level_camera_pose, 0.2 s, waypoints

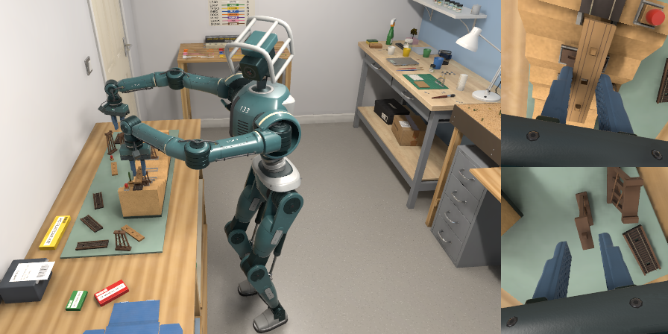R -643 903 1772, 1 100 1, -97 0 26, 30. L -438 873 1322, 0 100 1, -100 0 -10, 25. Base. Camera 1047, 0 54 84, 100 0 0
R339726693501600501403500526030 L391718580500600501400500490025 B500500500

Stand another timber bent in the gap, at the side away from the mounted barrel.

R339728693 L391719580500600501400500491019
